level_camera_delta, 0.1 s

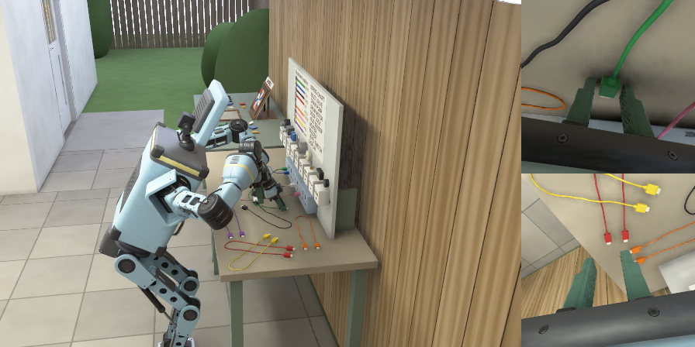R 5 908 1799, 21 98 -3, 16 -1 99, 30. L 108 1142 2173, 50 87 -3, 6 -1 100, 30. Base. Camera 1160, 0 41 91, 100 0 0

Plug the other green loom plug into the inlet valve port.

R500500500 L500500500500501500470 B500500500
